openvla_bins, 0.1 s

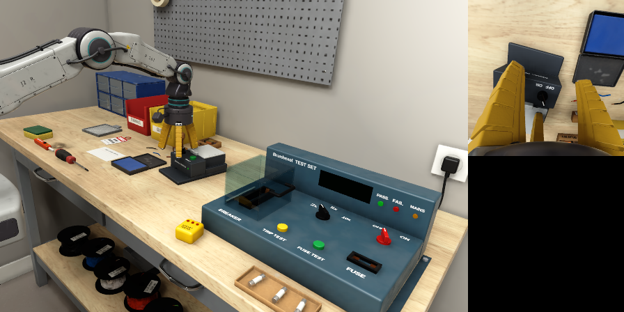R -176 -15 1104, -6 93 35, -93 -18 31, 89. Camera 463, 5 -93 -36

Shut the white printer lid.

127 130 129 128 128 128 222
